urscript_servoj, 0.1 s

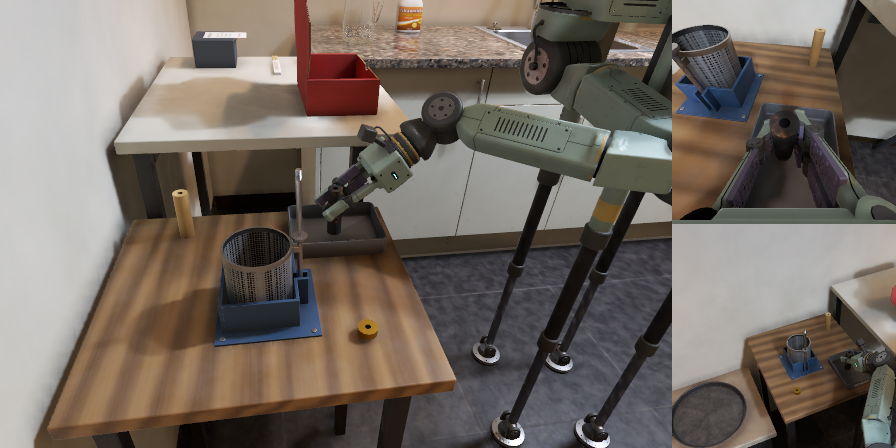R joints -108 83 97 138 -34 -59 117, 660 262 76, 75 27 -60, 34 -94 1, 22. Torso joints 618. Base. Camera 627 925 479, 3 -83 -55, -100 -6 3
servoj([-1.8913, 1.4445, 1.6991, 2.4163, -0.6013, -1.0374, 2.0357])
rq_move(208)
set_torso([0.618])
set_base([0.000, 0.000, 0.0000])

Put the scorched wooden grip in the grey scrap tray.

servoj([-1.8930, 1.4236, 1.7334, 2.4075, -0.5628, -1.0277, 2.0341])
rq_move(252)
set_base([0.000, 0.000, 0.0001])
